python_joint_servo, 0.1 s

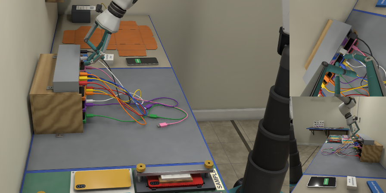R joints 85 61 -96 93 -123 64 63, 648 -386 1037, 48 -22 -85, -80 30 -52, 53, tips 0 53 154, 20 19 197, -16 8 199. Torso joints 522. Base. Camera 1068 763 1596, -44 -74 -50, -87 48 5
arm.servo_j([1.478, 1.069, -1.680, 1.631, -2.147, 1.120, 1.103])
arm.gripper.move(0.053)
arm.move_thumb(0.000, 0.053, 0.154)
arm.move_index(0.020, 0.019, 0.197)
arm.move_middle(-0.016, 0.008, 0.199)
torso.move(0.522)
base.move(0.000, 0.000, 0.000)

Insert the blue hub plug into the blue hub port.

arm.servo_j([1.489, 1.071, -1.674, 1.644, -2.141, 1.137, 1.103])
arm.gripper.move(0.047)
arm.move_index(0.016, 0.008, 0.200)
